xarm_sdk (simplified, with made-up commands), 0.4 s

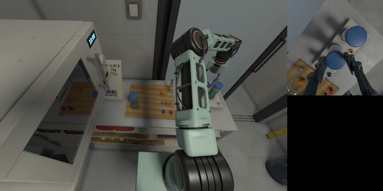R 571 -258 175, 0 0 -100, -57 -82 0, 56. Base. Camera -6 139 760, 61 3 -79, 5 -100 0
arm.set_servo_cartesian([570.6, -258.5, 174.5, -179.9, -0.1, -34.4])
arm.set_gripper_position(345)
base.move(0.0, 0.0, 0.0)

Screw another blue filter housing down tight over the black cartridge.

arm.set_servo_cartesian([570.4, -257.5, 170.5, -180.1, 0.2, -36.8])
arm.set_gripper_position(318)
base.move(-0.2, 0.2, 0.0)
